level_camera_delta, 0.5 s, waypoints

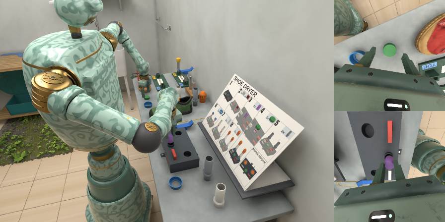R -17 641 733, 0 100 0, -90 0 -45, 25. L -189 727 1298, -1 100 1, 35 -1 94, 73. Base. Camera 772, -3 57 82, 100 5 0

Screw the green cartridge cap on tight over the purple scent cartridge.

R502514500501500501492 L502530501500501500485 B500500500
